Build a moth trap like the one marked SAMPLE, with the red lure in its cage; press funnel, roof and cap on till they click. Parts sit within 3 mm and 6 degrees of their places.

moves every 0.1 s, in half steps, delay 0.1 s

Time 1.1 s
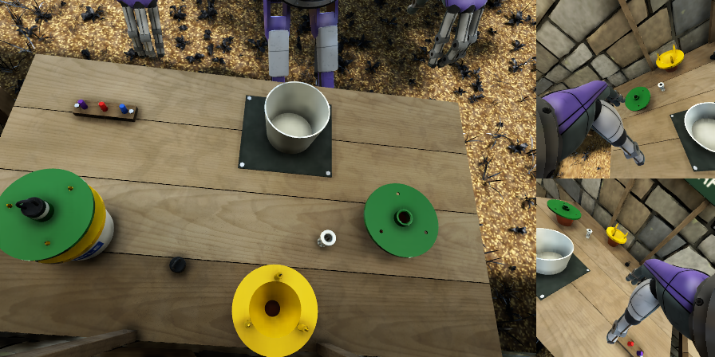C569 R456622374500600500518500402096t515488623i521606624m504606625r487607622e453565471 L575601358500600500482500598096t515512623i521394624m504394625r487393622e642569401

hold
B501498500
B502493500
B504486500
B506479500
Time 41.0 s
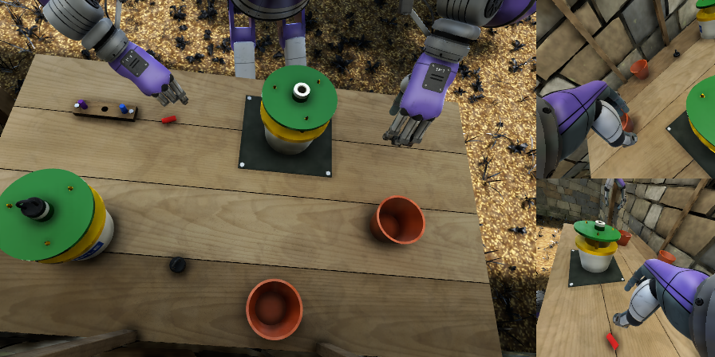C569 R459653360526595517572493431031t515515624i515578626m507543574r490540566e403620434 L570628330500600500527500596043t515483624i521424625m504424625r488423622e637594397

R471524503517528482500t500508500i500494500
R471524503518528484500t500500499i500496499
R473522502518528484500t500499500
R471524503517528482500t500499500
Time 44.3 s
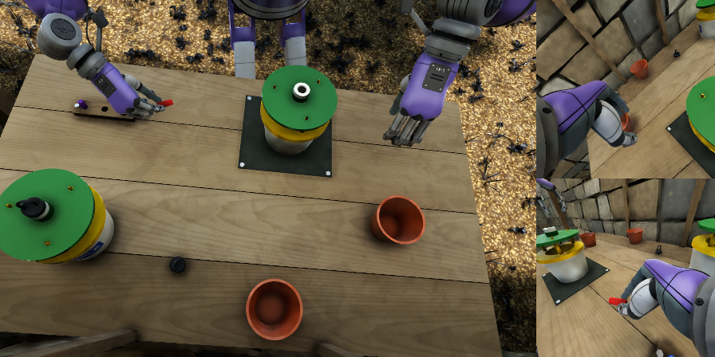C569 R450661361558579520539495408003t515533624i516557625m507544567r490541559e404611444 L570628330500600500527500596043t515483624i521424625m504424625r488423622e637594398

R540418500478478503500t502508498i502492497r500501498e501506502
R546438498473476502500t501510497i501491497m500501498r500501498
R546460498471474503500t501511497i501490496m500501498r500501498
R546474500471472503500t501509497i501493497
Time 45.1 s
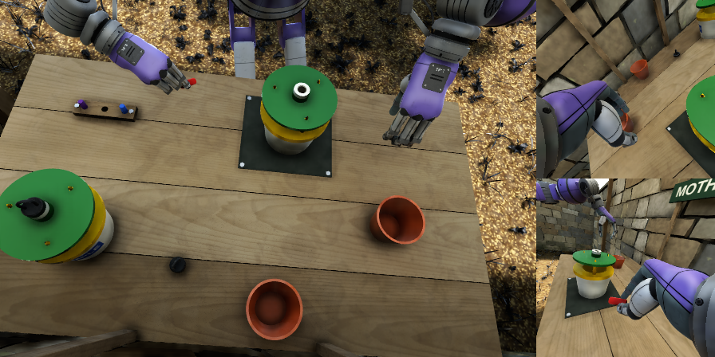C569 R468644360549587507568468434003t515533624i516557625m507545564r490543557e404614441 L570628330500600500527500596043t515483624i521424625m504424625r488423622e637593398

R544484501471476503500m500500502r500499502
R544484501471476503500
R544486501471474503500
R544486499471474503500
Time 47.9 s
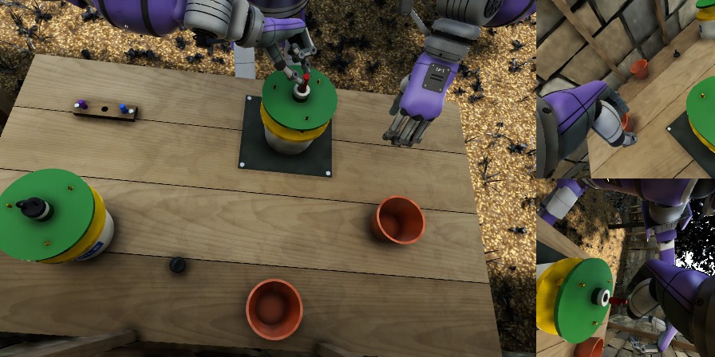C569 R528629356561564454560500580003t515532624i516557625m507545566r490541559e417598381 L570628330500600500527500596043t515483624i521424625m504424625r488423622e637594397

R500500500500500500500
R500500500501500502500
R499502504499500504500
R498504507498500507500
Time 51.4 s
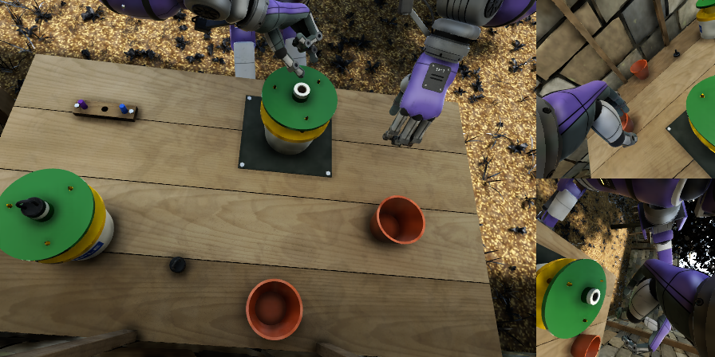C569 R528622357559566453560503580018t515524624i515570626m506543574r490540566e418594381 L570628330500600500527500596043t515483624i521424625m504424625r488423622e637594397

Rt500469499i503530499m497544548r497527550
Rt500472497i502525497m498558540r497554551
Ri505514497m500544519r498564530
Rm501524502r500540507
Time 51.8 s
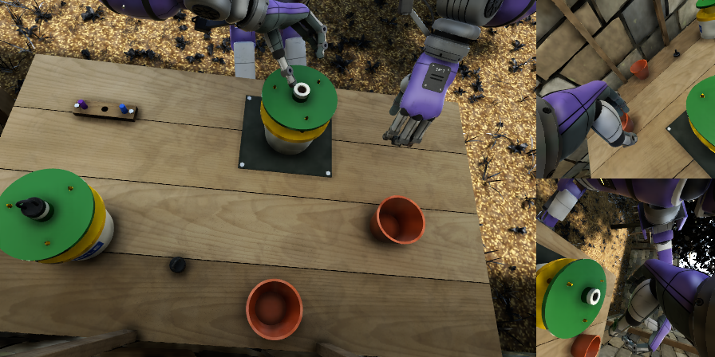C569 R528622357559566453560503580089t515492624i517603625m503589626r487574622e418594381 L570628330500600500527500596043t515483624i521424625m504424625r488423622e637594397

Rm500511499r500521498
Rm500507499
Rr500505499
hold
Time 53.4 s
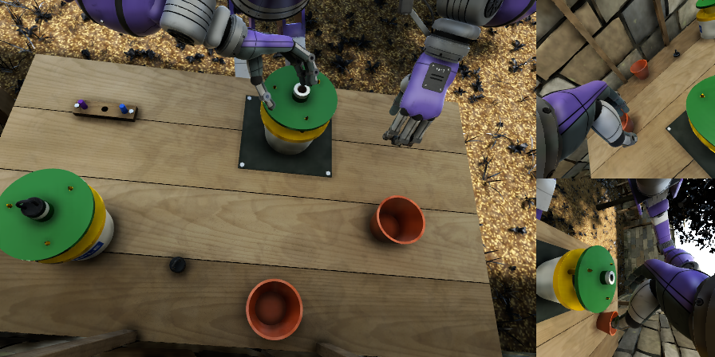C569 R518629344546573449580491560066t515508624i521589625m504590625r487590622e414598386 L570628330500600500527500596043t515483624i521424625m504424625r488423622e637594397

R465526448518532498500t500508500i500497500m500499500r500495500
R465526448519532500500t500502500i500498500m500498500
R465526448517532501500i500495500m500495500r500497500
R464526446516532499500m500495500
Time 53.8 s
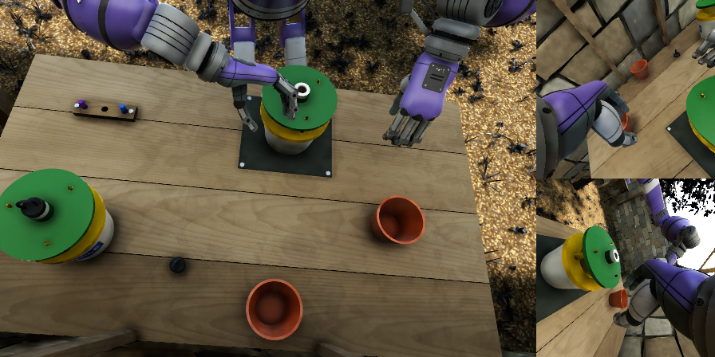C569 R509636331532580450593483534055t515514624i521583625m504585625r488583622e412601388 L570628330500600500527500596043t515483624i521424625m504424625r488423622e637594397

R464526446516532499500t500501500i500499500m500500499
R464526446516532499500t500507500i500497500m500499500
R466524446516532499500t500499500i500499500m500498500e505492494
R464526446517532501500
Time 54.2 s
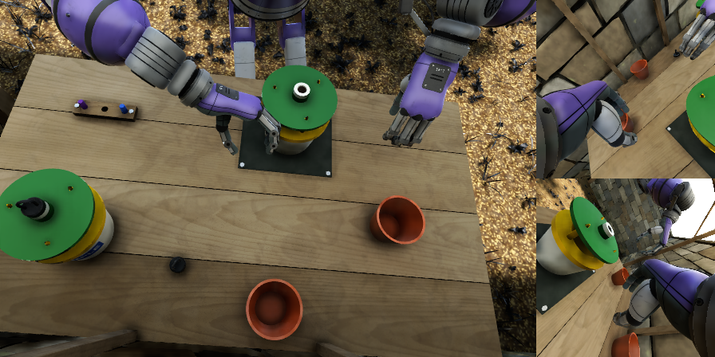C569 R501641321523586454597480511051t515516624i521581625m504584625r488582622e412602388 L570628330500600500527500596043t515483624i521424625m504424625r488423622e637594397

R464524446517532501500
R463528444516534499500t500498500
R463526444516534499500
R463526444516532499500
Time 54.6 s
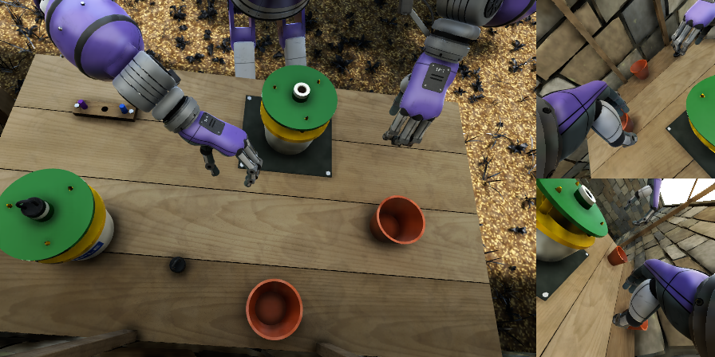C569 R493647309513591461597479484053t515512624i521581625m504581625r488582622e414600385 L570628330500600500527500596043t515483624i521424625m504424625r488423622e637594397

R464524446516532499500
R463526444517532501500
R463528444517532501500
R463526444516532499500
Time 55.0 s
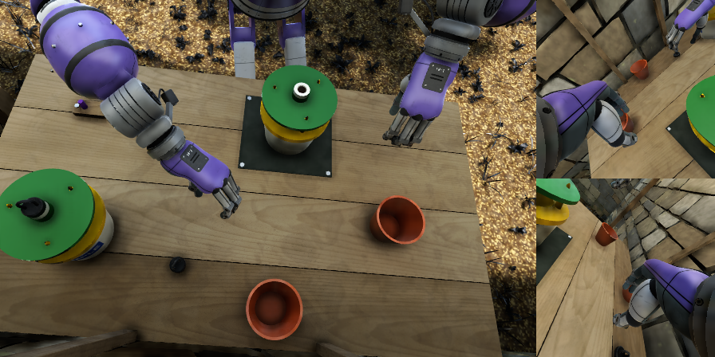C569 R485653298506596472590483459053t515512624i521581625m504581625r488582622e417600380 L570628330500600500527500596043t515483624i521424625m504424625r488423622e637594397

R462526445516534499500
R462526445516534499500
R463526443516532499500e535490466
R463526443516532499500e540496460
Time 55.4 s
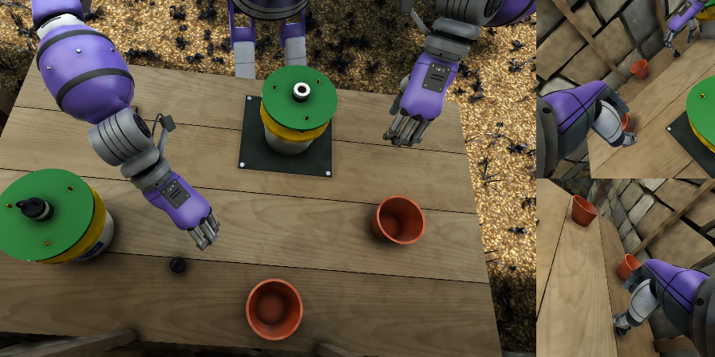C569 R476659287502599484576488437053t515512624i521581625m504581625r488582622e423599374 L570628330500600500527500596043t515483624i521424625m504424625r488423622e637594397

R463526443517532501500
R464532446515532501500
R465534448515530500500
R475542466510520499500
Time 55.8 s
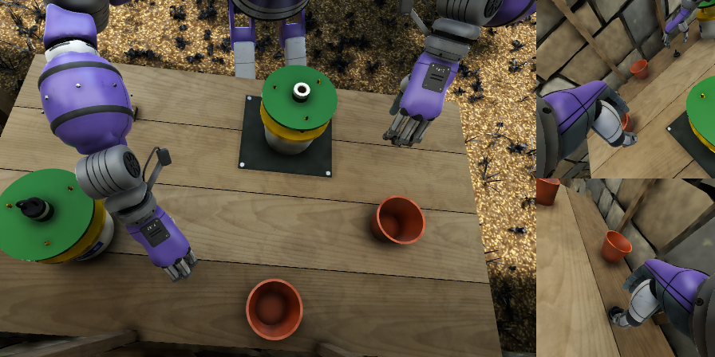C569 R468665275500600497559497419053t515512624i521581625m504581625r488582622e432600365 L570628330500600500527500596043t515483624i521424625m504424625r488423622e637594397

R488546483504510501500
R496530493
R499510498
hold
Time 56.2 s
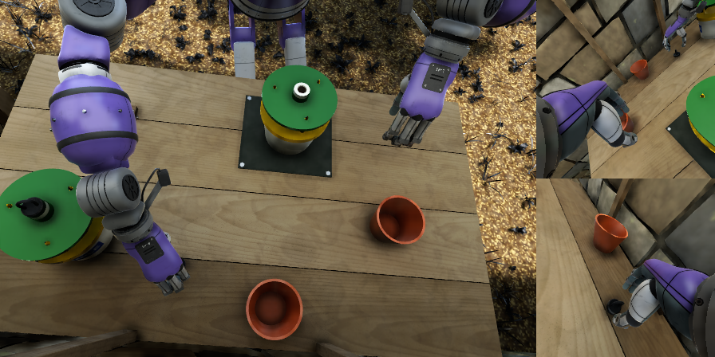C569 R465672272500600500553500415053t515512624i521581625m504581625r488582622e437605361 L570628330500600500527500596043t515483624i521424625m504424625r488423622e637594397

hold
R501522497t500503500i500497500m500497500r500497500
R501546497t500505500i500495500m500495500r500495500
R502550499i500495500m500495500r500495500
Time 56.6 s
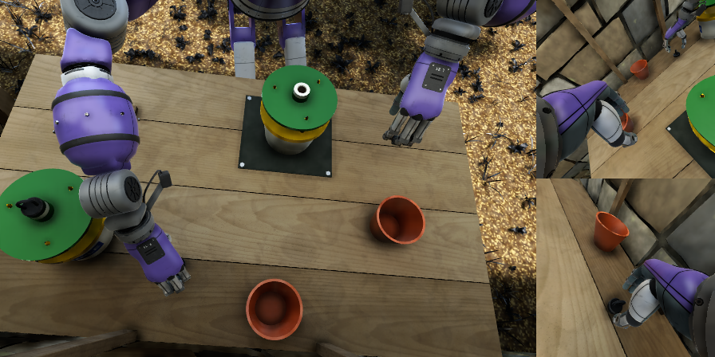C569 R465676271500600500553500415051t515513624i521580625m504580625r488581622e438606360 L570628330500600500527500596043t515483624i521424625m504424625r488423622e637594397

R500538500t500504500i500495500m500495500r500495500
R500524500t500504500i500495500m500495500r500495500
R500514500t500504500i500495500m500495500r500495500
Rt500504500i500495500m500495500r500495500
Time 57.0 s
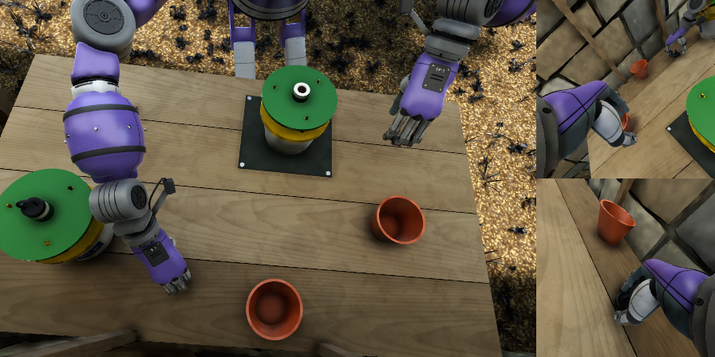C569 R465683271500600500553500415039t515519624i521573625m504573625r488574622e439611359 L570628330500600500527500596043t515483624i521424625m504424625r488423622e637594397

Rt500504500i500495500m500495500r500495500
Rt500504500i500495500m500495500r500495500
Rt500504500i500495500m500495500r500495500
Rt500499500i500499500m500495500r500495500
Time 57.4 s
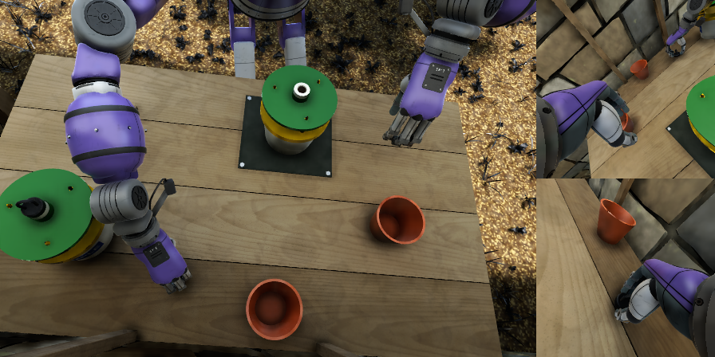C569 R465684271500600500553500415030t515522625i521568626m504567625r488568622e440611359 L570628330500600500527500596043t515483624i521424625m504424625r488423622e637594397

R500498500t500501500i500498500m500499500r500495500
R500486500t500506499i500497499r500495500
R501468502t501509498i500496499m500500499
R507440508500498500500t500507499i500497499
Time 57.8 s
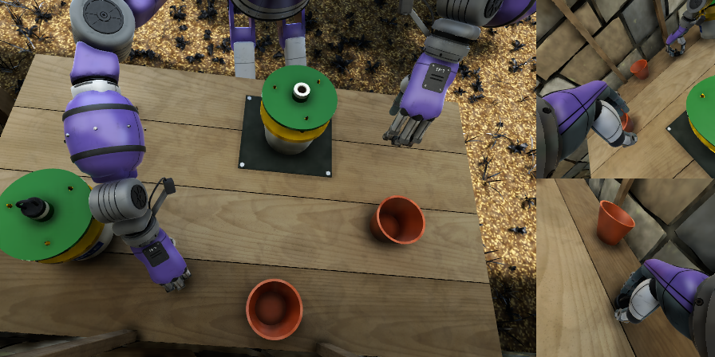C569 R465682271500600500553500415029t515522625i521567626m504566626r488562622e439611359 L570628330500600500527500596043t515483624i521424625m504424625r488423622e637594397

R515418520500494500500i500495499m500498499r500498500
R530418541500486500500t500506499m500497499
R545428563502476499500t501507499
R556444577502472499500t501508499
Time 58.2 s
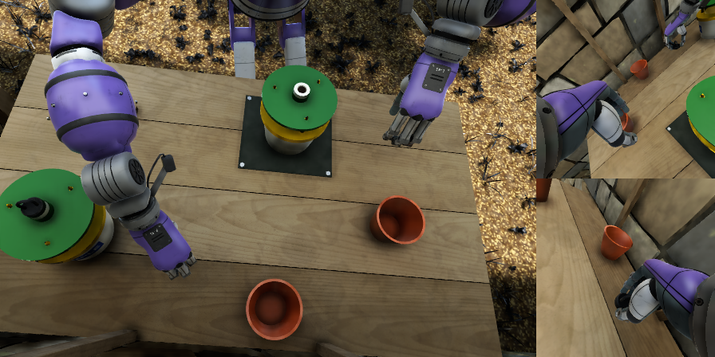C569 R470666278500600500560500420028t515523624i521566626m504566625r488560622e434601363 L570628330500600500527500596043t515483624i521424625m504424625r488423622e637594397

R562456581500470500500i499495499
R563460585502468499500
R563460585502468499500e481474525
R563458585502468499500
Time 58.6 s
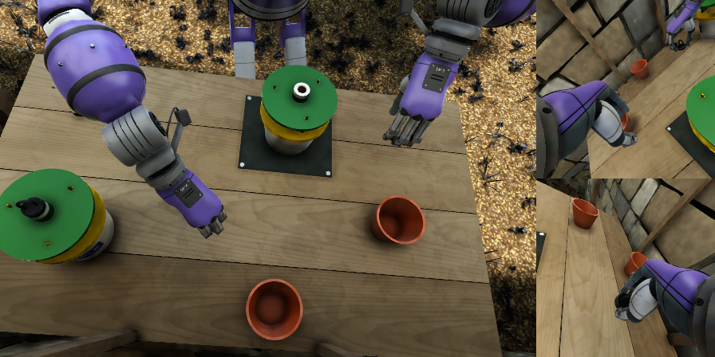C569 R483655295499600500576500435028t515523625i521567626m504566625r488560622e427594371 L570628330500600500527500596043t515483624i521424625m504424625r488423622e637594397

R563460585502470499500
R563462585502470499500e489498512
R563460587502468499500e492498509
R562460583502468499500e499490504
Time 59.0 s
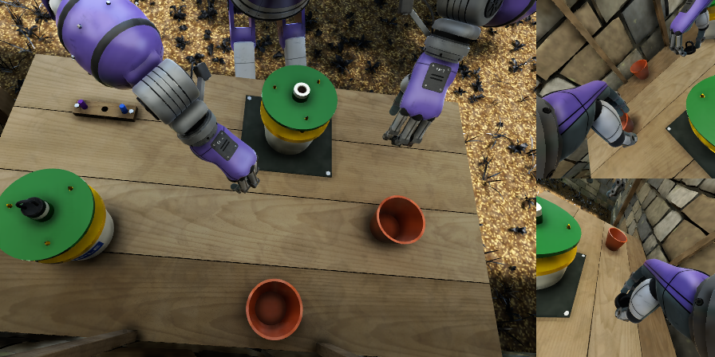C569 R497647313499600499589500454028t515523625i521567626m504566625r488560622e424591375 L570628330500600500527500596043t515483624i521424625m504424625r488423622e637594397

R565458584502468499500
R562460583502470499500
R563460585502468499500
R562460583502468499500
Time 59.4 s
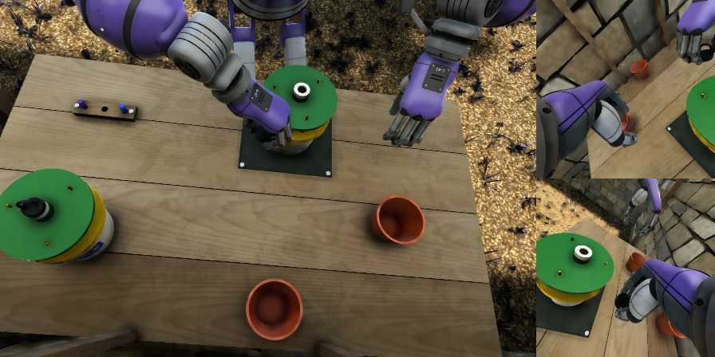C569 R511638331499600500597501475028t515523625i521567626m504566625r488560622e425587375 L570628330500600500527500596043t515483624i521424625m504424625r488423622e637594397

R563460585502470499500
R563462585502470499500
R558468578502472499500
R543496558501478497500
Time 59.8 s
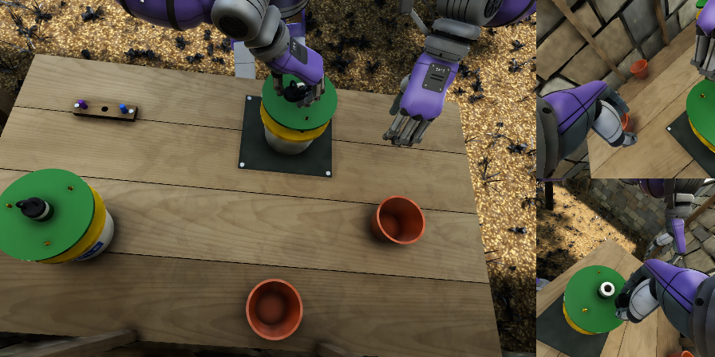C569 R524630350499600500600501498028t515524625i521567626m504566625r488560622e430582372 L570628330500600500527500596043t515483624i521424625m504424625r488423622e637594397

R525524534501486497500
R509524514e507498496
R503510503e503492501
Re500498500
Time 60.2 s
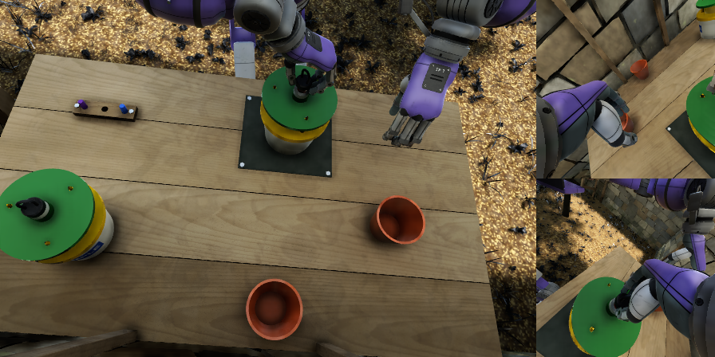C569 R529632356500600500600500507028t515524625i521567626m504566625r488560622e434580370 L570628330500600500527500596043t515483624i521424625m504424625r488423622e637594397

R500500500
hold
hold
hold
R500508500501500504500t502517496i500489497m500495499
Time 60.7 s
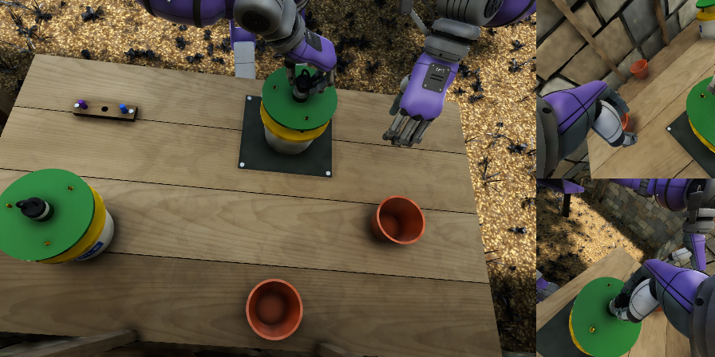C569 R529632356500600500600500507028t515524625i521567626m504566625r488560622e434580370 L570628330500600500527500596043t515483624i521424625m504424625r488423622e637594397

R497514499t503529490i500483494m500492497
R499518498501500504500t504537485i499478492m500489496
R500516500
R501516502i499476492m501488496r500499500
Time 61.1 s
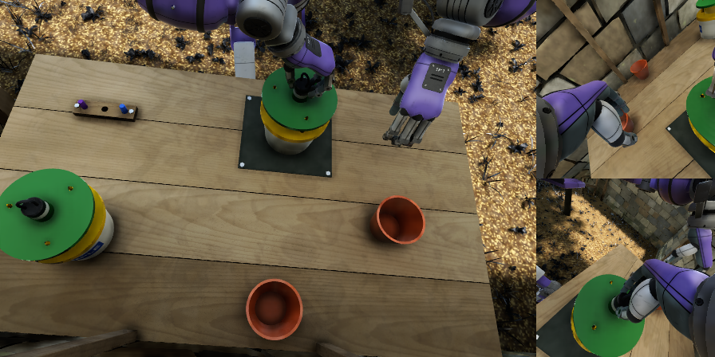C569 R529636356497600501600503507025t515526624i520567626m503566625r488560622e435580369 L570628330500600500527500596043t515483624i521424625m504424625r488423622e637594397

R500518500498500501500i500476491
R500520500499500503500
R498526501499500504500
R498530501
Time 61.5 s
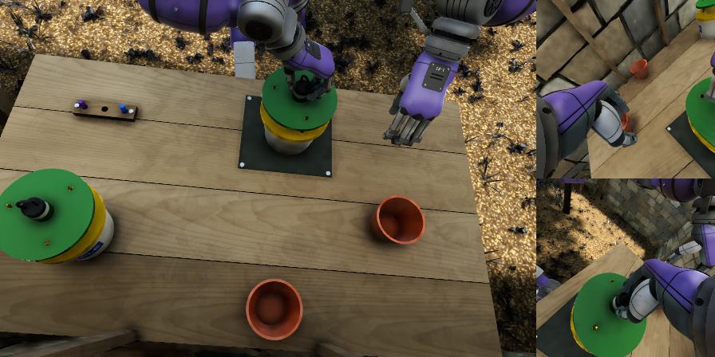C569 R530637356497600500600503507025t515526624i522566625m504566625r488559622e435581368 L569628331500600500527500596043t515483624i521424625m504424625r488423622e637594397

R498532501502498506500t504536485i498478492
R496532501
hold
hold
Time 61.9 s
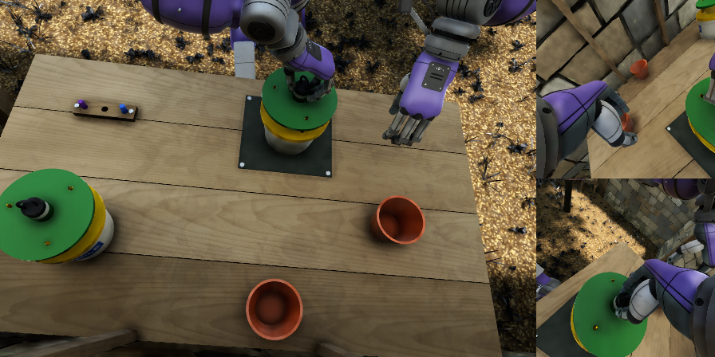C569 R530638356496600500600504507025t515525624i522565625m504565624r488559622e436580368 L570628331500600500527500596043t515483624i521424625m504424625r488423622e637594397

R498514501501500502500t503529491i498484495m500492498
R499502503t501510498i499495499m500497499
R499502503500500500500t500499500i500501500m500500499r500501500
Rt500499500m500501500r500502500
Rt500499500i500502500m500502500r500503500
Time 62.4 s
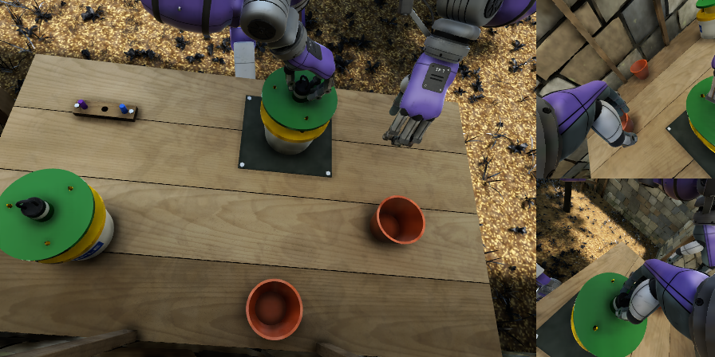C569 R530637356496600500600504507027t514523624i522566625m504565625r488559622e436580368 L570629330500600500527500596043t515483624i521424625m504424625r488423622e637594397

R500502500t500499500i500502500m500502500r500503500
Rt501496500i500506500m500506500r500507500
R499494498t501490500i500511500m500511500r500516500
R500460500t501487500i499516500m500516500r500522500
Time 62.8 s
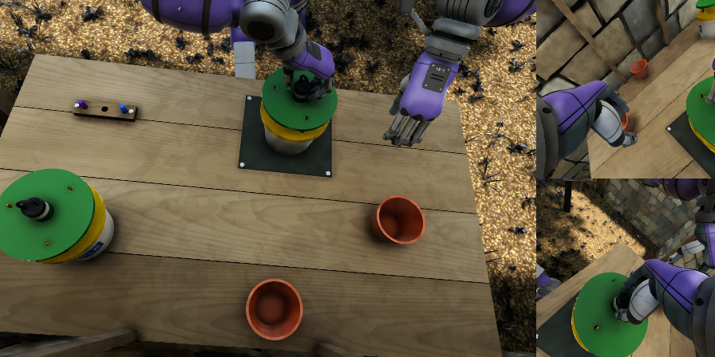C569 R530638356496600500600504507032t514521624i522569625m504568625r488563622e436580368 L570628330500600500527500596043t515483624i521424625m504424625r488423622e637594397

R499426498t500485500i499517500m500517500r500518501
R495420485t500490500r500514500
R487432466t500495500
R480460443
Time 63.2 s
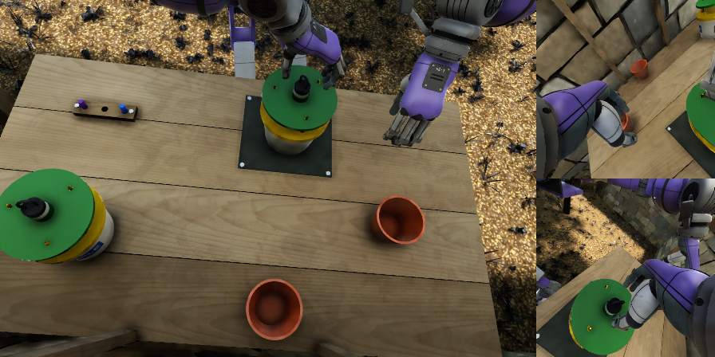C569 R529623354496600500600504507068t515505624i521588625m504588625r488587622e436577370 L570628330500600500527500596043t515483624i521424625m504424625r488423622e637594397

R472482425
R470494419
R472496425
R479498442e510502493
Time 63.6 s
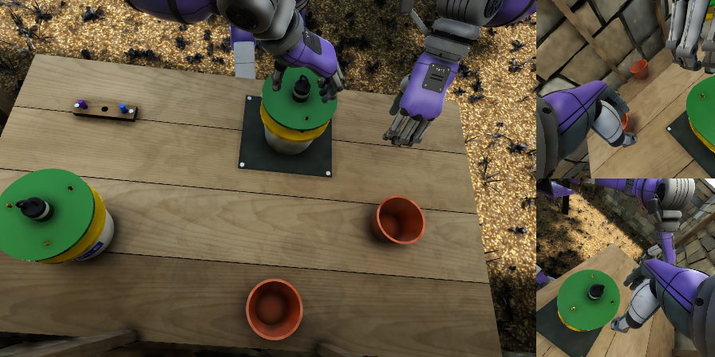C569 R523619340496600500600504507069t515504624i521589625m504589625r488589622e436579369 L570628330500600500527500596043t515483624i521424625m504424625r488423622e637594397

R484500457
R490500476
R498500492
hold
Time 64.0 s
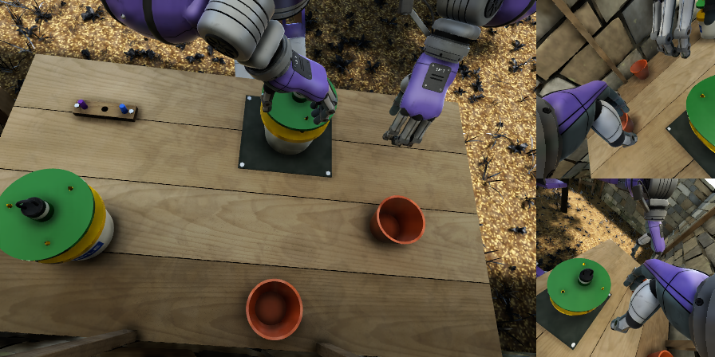C569 R520619331496600500600504507069t515504624i521589625m504589625r488589622e438580367 L570628330500600500527500596043t515483624i521424625m504424625r488423622e637594397

hold
hold
hold
hold
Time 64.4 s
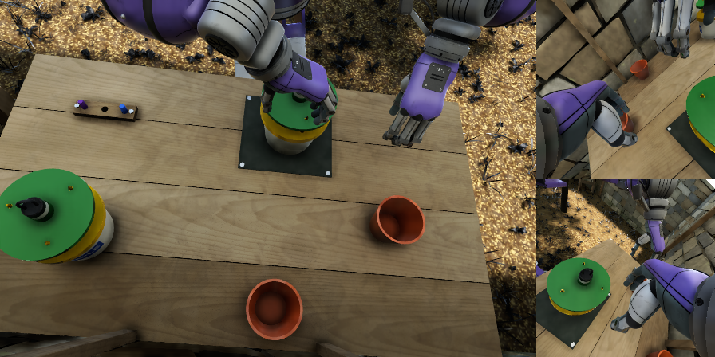C569 R520619331496600500600504507069t515504624i521589625m504589625r488589622e438580367 L570628330500600500527500596043t515483624i521424625m504424625r488423622e637594397

hold
hold
hold
hold
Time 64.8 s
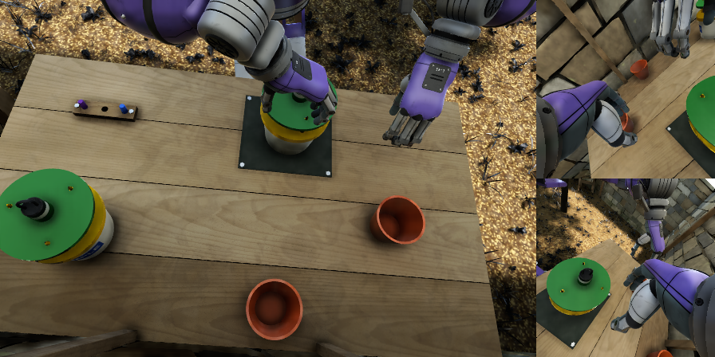C569 R520619331496600500600504507069t515504624i521589625m504589625r488589622e438580367 L570628330500600500527500596043t515483624i521424625m504424625r488423622e637594397

done
